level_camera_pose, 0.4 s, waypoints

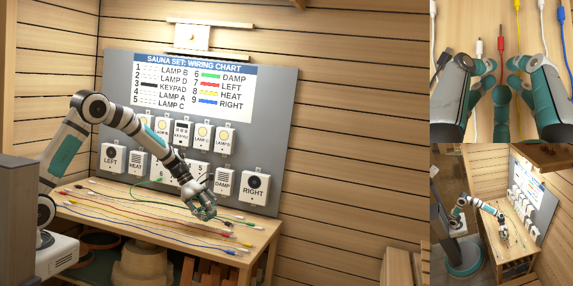R 36 547 1532, 62 75 -25, -78 54 -31, 25, tips 0 -24 147, 24 -8 147, 10 13 146, 13 -17 93, -16 -5 147. Base. Camera 609, 2 17 98, 99 -11 0
R509637633562575475422554469025t500500500i500500500m500500500r500500500l500500500 B500500500

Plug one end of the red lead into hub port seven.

R521644629562574475423554468025t500499501m501501500
